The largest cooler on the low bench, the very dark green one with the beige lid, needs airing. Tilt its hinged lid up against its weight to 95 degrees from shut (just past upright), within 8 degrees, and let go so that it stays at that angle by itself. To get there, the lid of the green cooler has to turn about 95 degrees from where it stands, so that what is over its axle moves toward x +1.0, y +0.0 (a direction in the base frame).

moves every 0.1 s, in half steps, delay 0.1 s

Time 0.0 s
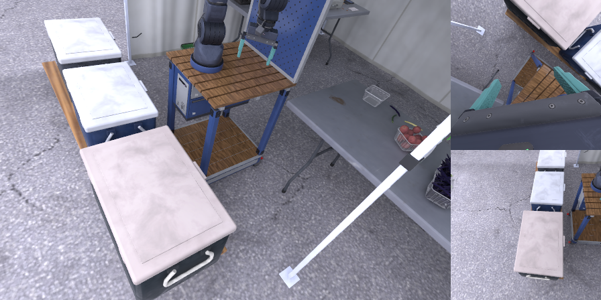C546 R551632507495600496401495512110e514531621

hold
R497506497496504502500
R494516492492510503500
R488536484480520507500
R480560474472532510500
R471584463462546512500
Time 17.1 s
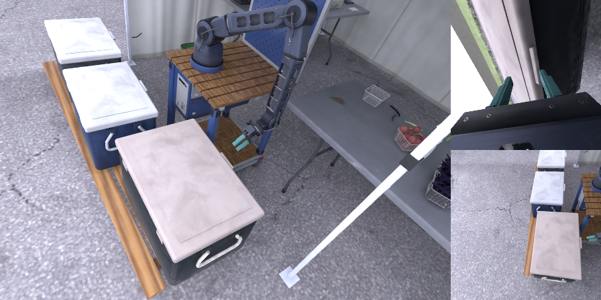C546 R558755499429554454545584529056e600602556

R503530500
R501514501
hold
hold
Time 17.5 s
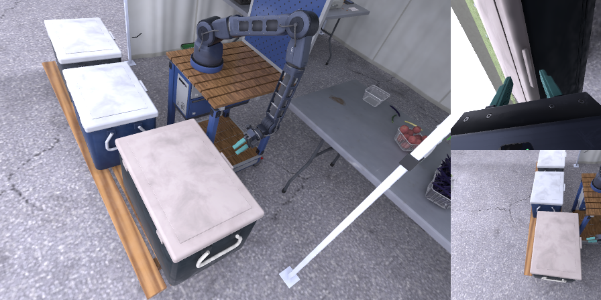C546 R559759499427550453542586527056e603607556

R500500500
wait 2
R494510497496500507473
R487520493492500514500
R477534490486500525500e554588506
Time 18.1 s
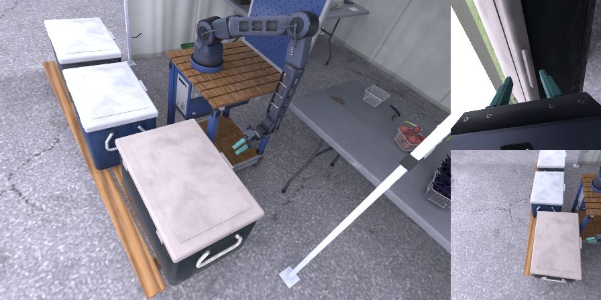C546 R558760499426548453540588526050e605610556

R467540486481500529500
R460542482479500532500
R454540477477500534500
R455530475479500532500
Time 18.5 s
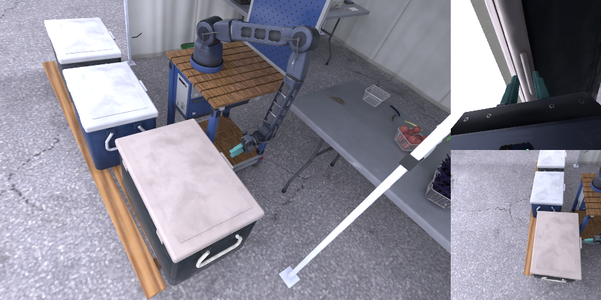C546 R553766496420531449526595517029e613627556

R458522475483498528500
R464512480488500519500
R474508484
R484504491
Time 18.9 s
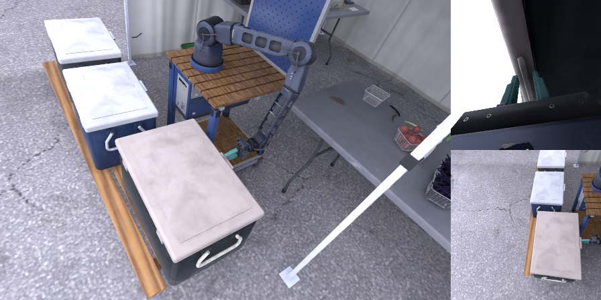C546 R547769493417516447514599509029e617640556

hold
hold
R499500499500500500471
hold
hold
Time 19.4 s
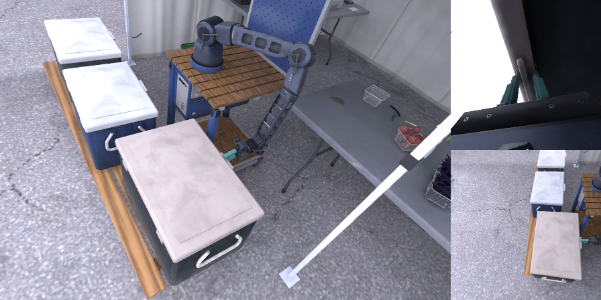C546 R546769493417516447513599508029e617641555

hold
hold
hold
hold
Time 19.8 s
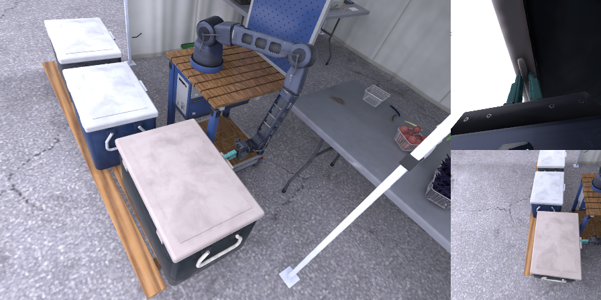C546 R546769492417514447512599508014e617641555

hold
R494502497
R487502493
R477502487
R464502478
R448502468503498497500
R435502459
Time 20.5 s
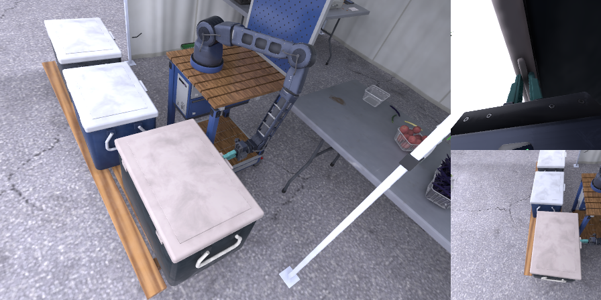C546 R544769491417514446512599508014e616642554

R430502458
R430502458
R430502458
R429502459
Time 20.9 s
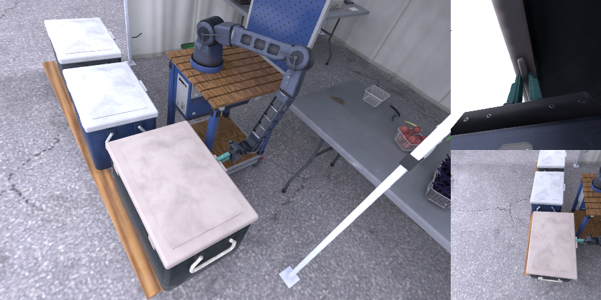C546 R535769485418514445512599508014e614643550

R427502458
R427502458501502499500
R427502458
R429502459
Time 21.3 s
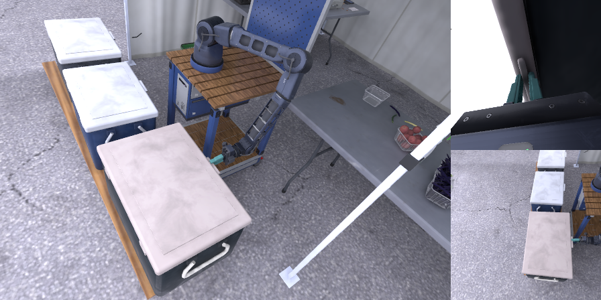C546 R526769480418514445512599508014e610645546

R427502458503502497500
R429502459
R435502462
R439502466e472508469
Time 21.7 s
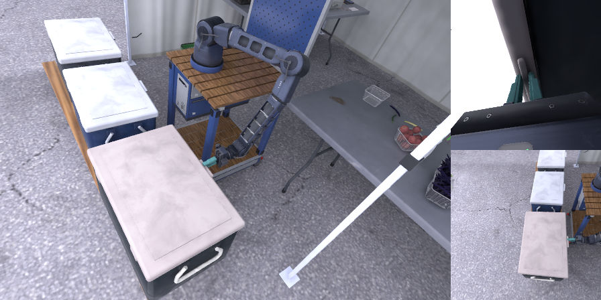C546 R517769474418514444511599508014e607648541

R451502474
R461502480
R472502486
hold
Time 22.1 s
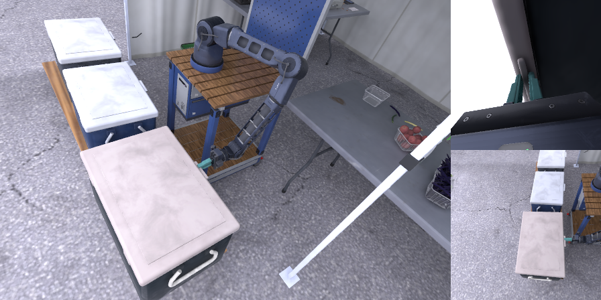C546 R512769471418514444511599508014e605649540

hold
hold
R493496496503498494500
R496484499504496493500
R494464497508496488500
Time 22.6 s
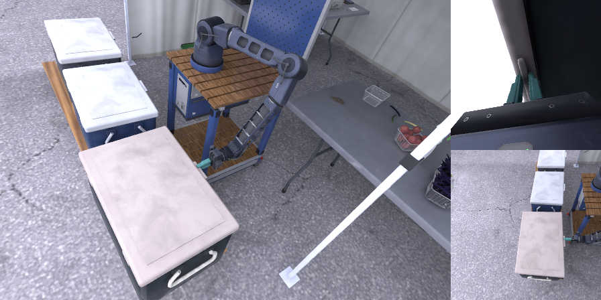C546 R512769471418515444512599509014e605649539

R493438496511496485500
R488410492512498481500
R485394489515498478500
R478380485517498475500e438324514
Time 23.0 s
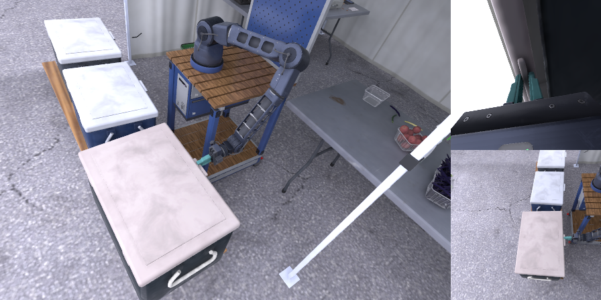C546 R511758471421525444520597514014e601632540

R474368481519500474500e422310520
R466362477520500472500e406306525
R461362472521500471500e391308530
R456364468521500471500e381318535
